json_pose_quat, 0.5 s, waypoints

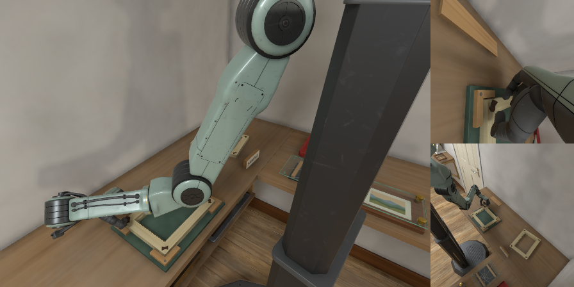R 437 218 56, -30 -48 -82, 82 -57 4, 16, tips 22 31 129, 23 81 130, 8 52 89, -13 48 80. Base. Camera -166 414 720, 57 -62 -54, -73 -68 1
{"arm": {"position": [0.437, 0.218, 0.056], "rotation": [0.152, 0.849, 0.435, -0.257], "gripper": 0.016, "thumb": [0.022, 0.031, 0.129], "index": [0.023, 0.081, 0.130], "middle": [0.008, 0.052, 0.089], "ring": [-0.013, 0.048, 0.080]}, "base": [0.000, 0.000, 0.000]}

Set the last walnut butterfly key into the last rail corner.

{"arm": {"position": [0.439, 0.220, 0.036], "rotation": [0.135, 0.857, 0.444, -0.224], "index": [0.022, 0.082, 0.131], "middle": [0.008, 0.052, 0.090], "ring": [-0.013, 0.049, 0.079]}}
